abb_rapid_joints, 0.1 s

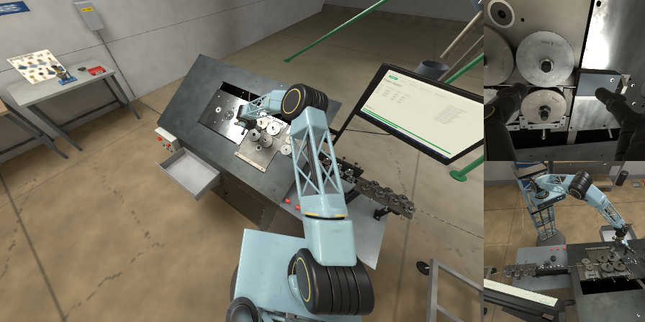R joints -9 64 27 74 -81 39 12, 957 298 1125, 55 -12 -82, 35 93 10, 106, tips 0 -70 177, 30 125 157, 0 60 178, -30 125 157. Torso joints 796. Base. Camera 14 215 1940, 60 10 -80, 16 -99 0
MoveAbsJ [-8.7,63.7,27.1,74.2,-80.5,39.4,11.7], vmax, fine, tool0;
g_MoveTo 106.1;
Set_thumb [0.0,-69.8,176.5];
Set_index [30.3,124.6,156.8];
Set_middle [0.0,59.6,178.3];
Set_ring [-30.3,124.6,157.1];
Set_torso [796.2];
Set_base [0.0,0.0,0.0];

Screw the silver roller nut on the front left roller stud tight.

MoveAbsJ [-6.9,64.4,30.0,73.7,-79.3,41.1,-6.2], vmax, fine, tool0;
g_MoveTo 88.9;
Set_thumb [0.0,-61.8,176.5];
Set_index [30.3,124.9,156.7];
Set_middle [0.0,48.6,178.3];
Set_ring [-30.3,124.8,156.9];
